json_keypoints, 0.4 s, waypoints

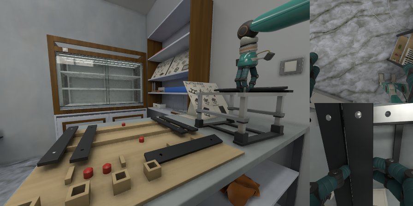R 213 -716 207, -5 -17 -98, 41 90 -18, 31, tips 0 -24 145, 12 24 146, -12 24 146. L 510 464 354, 26 0 -97, -1 -100 0, 126, tips 0 75 145, 12 -74 147, -12 -74 147. Base. Head -46 6. Camera 169 -66 185, 69 -71 -10, -72 -70 0
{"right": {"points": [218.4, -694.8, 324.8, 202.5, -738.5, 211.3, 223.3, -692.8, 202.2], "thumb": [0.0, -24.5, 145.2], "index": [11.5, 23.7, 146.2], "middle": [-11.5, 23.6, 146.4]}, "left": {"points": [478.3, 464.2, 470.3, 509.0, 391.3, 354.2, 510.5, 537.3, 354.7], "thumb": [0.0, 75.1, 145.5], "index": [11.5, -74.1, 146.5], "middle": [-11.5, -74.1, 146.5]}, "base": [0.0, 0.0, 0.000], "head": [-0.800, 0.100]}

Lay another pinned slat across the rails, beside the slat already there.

{"right": {"points": [218.1, -695.0, 322.2, 205.2, -732.2, 207.4, 220.1, -699.6, 200.9], "thumb": [0.0, -12.0, 141.6], "index": [11.5, 14.5, 143.7], "middle": [-11.5, 13.4, 143.7]}, "left": {"points": [478.2, 464.4, 470.3, 508.9, 391.4, 354.3, 510.4, 537.5, 354.8]}, "base": [-0.1, -0.1, 0.000], "head": [-0.800, 0.102]}
